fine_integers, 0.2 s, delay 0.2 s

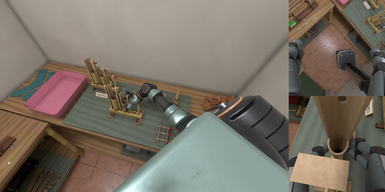R 591 -248 153, 48 51 -72, 75 -66 3, 28, tips 0 -22 145, 12 23 147, -12 23 146. L 387 398 720, 39 -19 -90, -16 -98 14, 126, tips 0 75 145, 12 -74 147, -12 -74 147. Base. Head -38 52. Camera 113 -45 877, 49 -38 -78, -61 -79 0
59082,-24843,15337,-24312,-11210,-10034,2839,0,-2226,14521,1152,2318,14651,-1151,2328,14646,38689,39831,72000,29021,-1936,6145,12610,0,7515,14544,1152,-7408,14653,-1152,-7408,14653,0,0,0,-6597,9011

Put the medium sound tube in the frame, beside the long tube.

59047,-24860,15272,-24325,-11205,-10017,3330,0,-2547,14546,1152,2649,14663,-1151,2621,14658,38684,39831,71997,29025,-1939,6149,12610,0,7516,14544,1151,-7410,14652,-1151,-7410,14652,-19,-8,-1,-6590,9011
